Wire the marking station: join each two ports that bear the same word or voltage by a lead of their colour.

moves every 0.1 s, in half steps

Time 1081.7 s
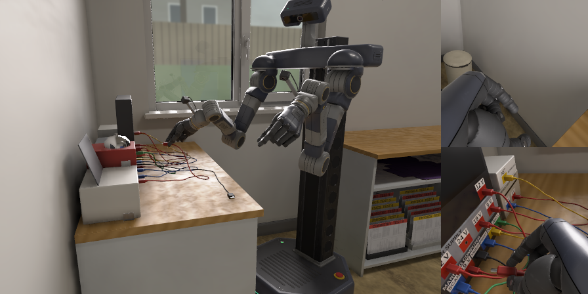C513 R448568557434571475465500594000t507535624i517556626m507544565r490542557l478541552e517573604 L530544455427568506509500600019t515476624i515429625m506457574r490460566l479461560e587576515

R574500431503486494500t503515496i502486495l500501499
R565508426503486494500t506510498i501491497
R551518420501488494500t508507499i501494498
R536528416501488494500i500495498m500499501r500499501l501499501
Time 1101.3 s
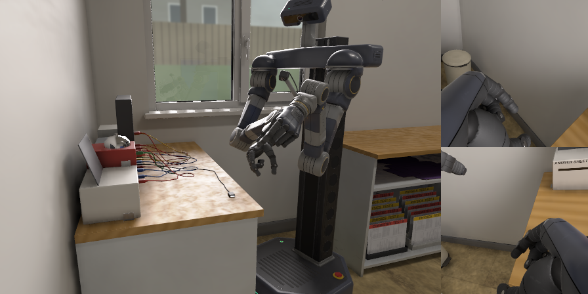C513 R536575481520569430404500472024t515520625i515574626m506544574r490540566l479539559e524572592 L528545456427568507509500600019t515476624i515429625m506457574r490460566l479461560e585576517

B511456489
B512451488
B511454489
B509465491
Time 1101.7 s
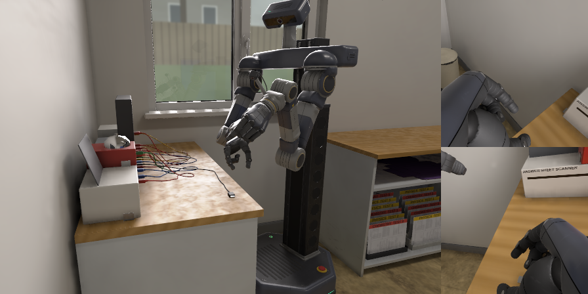C513 R515575498518568429403500476024t515520625i515574626m506544574r490540566l479539559e509572608 L506544474428569509513500599019t515476624i515429625m506457574r490460566l479461560e567576531

B505481495
hold
hold
hold
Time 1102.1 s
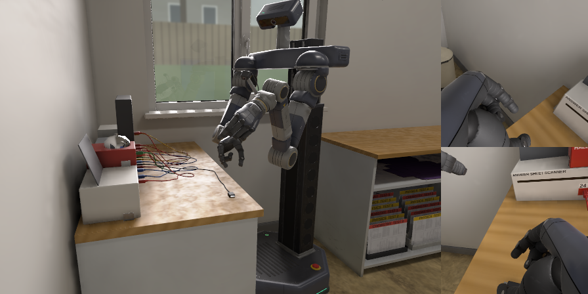C513 R512575501517568429403500476024t515520625i515574626m506544574r490540566l479539559e505572611 L503544476428568510514500599019t515476624i515429625m506457574r490460566l479461560e563576534

hold
hold
hold
hold
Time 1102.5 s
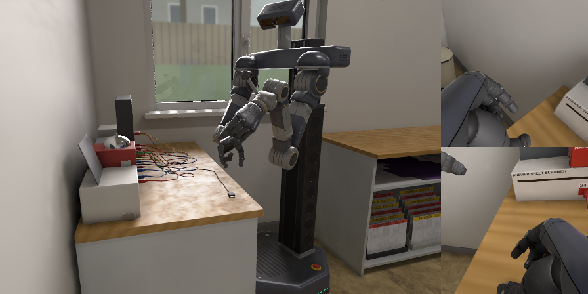C513 R512575502517568429403500476024t515520625i515574626m506544574r490540566l479539559e505572612 L502544477428568510514500599019t515476624i515429625m506457574r490460566l479461560e563576534

hold
R502514502
R501532506
R501556506
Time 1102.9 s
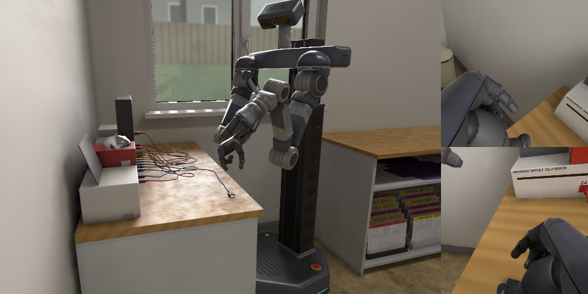C513 R512578502517568429403500476024t515520625i515574626m506544574r490540566l479539559e506573613 L503544476428568510514500599019t515476624i515429625m506457574r490460566l479461560e563576534

R503572505
R504562501
R502540498
R502518498500502500500
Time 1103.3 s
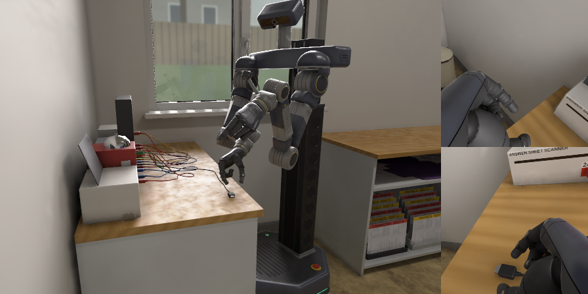C513 R512591502517568429403500476024t515520625i515574626m506544574r490540566l479539559e510576618 L503544477428568510514500599019t515476624i515429625m506457574r490460566l479461560e563576534

hold
R500498502
hold
R498500502t500504500i500495500
R492506497498498500500t500505500i500494500
